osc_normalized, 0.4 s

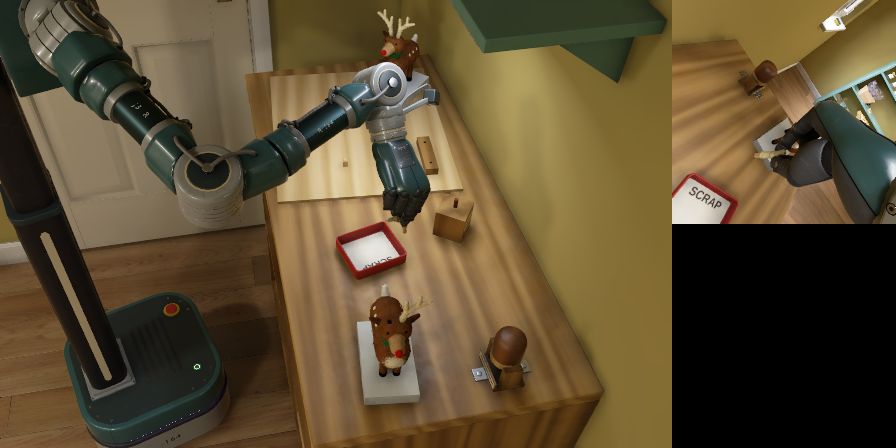R 464 -538 188, -16 -5 -99, 4 -100 5, 0, tips 16 36 124, 17 54 126, 6 45 62, -10 43 55, -22 42 51. Base. Camera -16 -1207 1028, 32 61 -72, 88 -47 0

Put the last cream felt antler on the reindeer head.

[-0.331, -0.413, 0.171, 0.037, 0.028, -0.387, 1.00, 0.000, 0.000, 0.000, 0.000, 0.000, 0.000, 0.000, 0.000, 0.000, 0.000, 0.000, 0.000, 0.000, 0.000, 0.000, 0.000, 0.000, 0.000]
